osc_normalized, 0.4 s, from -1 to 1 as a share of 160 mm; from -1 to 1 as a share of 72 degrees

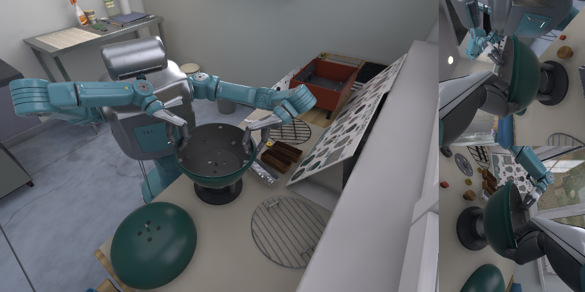R 460 55 974, 53 -15 -83, 49 86 15, 0, tips 14 40 123, 22 53 125, 5 54 125. L 586 274 973, 40 -40 -83, 51 84 -16, 0, tips 13 -40 124, 22 -53 125, 4 -54 126. Base. Camera 1033 8 1492, -69 23 -68, 37 93 -5

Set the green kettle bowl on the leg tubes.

[0.004, 0.018, -0.001, 0.000, 0.000, 0.000, 1.00, 0.000, 0.000, 0.000, 0.000, 0.000, 0.000, 0.000, 0.000, 0.000, 0.004, 0.018, -0.001, -0.005, -0.002, 0.004, 1.00, 0.000, 0.000, 0.000, 0.000, 0.000, 0.000, 0.000, 0.000, 0.000, 0.000, 0.000, 0.000]
